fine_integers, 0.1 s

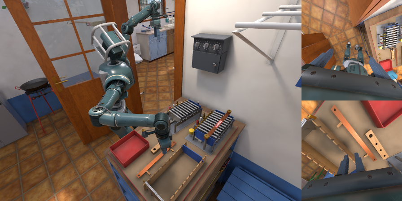R 268 -626 1040, 1 2 -100, -13 99 2, 19. L 396 131 1448, 0 0 -100, 0 -100 0, 110. Base. Camera 193 -1086 1683, 7 82 -57, 99 -14 -9
26794,-62601,103964,-1987,31265,264,1903,39555,13088,144801,31402,14,10,11000,0,0,0

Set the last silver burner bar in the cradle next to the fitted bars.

24435,-67520,103365,2927,31166,240,1903,39561,13100,144792,31403,19,13,11000,-16,-3,-1
